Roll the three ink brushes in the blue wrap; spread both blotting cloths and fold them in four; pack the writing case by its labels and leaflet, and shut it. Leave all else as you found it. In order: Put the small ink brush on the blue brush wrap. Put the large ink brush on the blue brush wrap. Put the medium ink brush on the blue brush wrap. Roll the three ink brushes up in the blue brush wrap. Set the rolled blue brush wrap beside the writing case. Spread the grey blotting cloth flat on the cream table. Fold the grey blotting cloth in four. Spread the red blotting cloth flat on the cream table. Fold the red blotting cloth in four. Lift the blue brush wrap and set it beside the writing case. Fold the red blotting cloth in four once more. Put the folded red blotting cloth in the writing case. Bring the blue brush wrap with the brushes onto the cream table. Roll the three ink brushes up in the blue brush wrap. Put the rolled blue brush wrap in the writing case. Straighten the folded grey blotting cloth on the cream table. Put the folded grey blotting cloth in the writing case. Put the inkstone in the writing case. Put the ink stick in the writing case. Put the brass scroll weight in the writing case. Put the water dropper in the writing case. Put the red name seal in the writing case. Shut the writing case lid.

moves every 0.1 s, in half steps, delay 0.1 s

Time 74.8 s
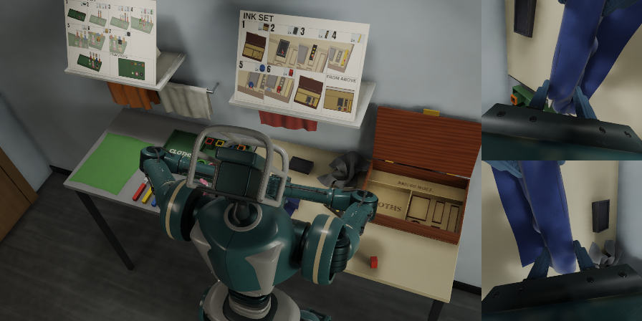C548 R487865522521585548535447578044e546820469 L458865535522585548465553423045e375800525

hold
hold
hold
hold
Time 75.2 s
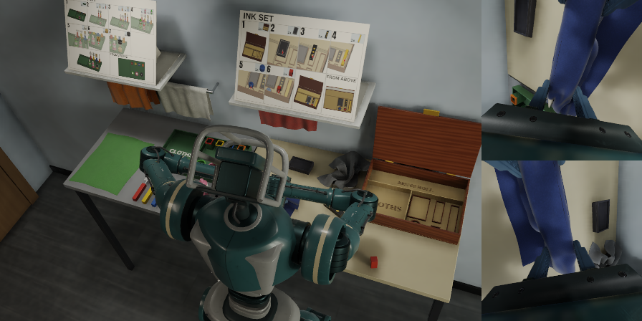C548 R487865522521585548535447578044e546820469 L458865535522585548465553423044e375800525

hold
hold
hold
hold
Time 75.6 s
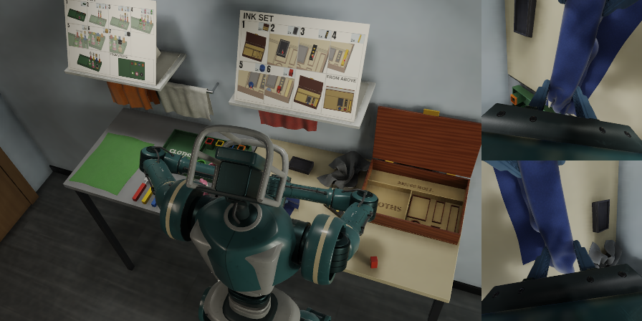C548 R487865522522585548535447577045e546820469 L458865535522585548465553423045e375800525

L500500500500500500500
L500500500
hold
hold
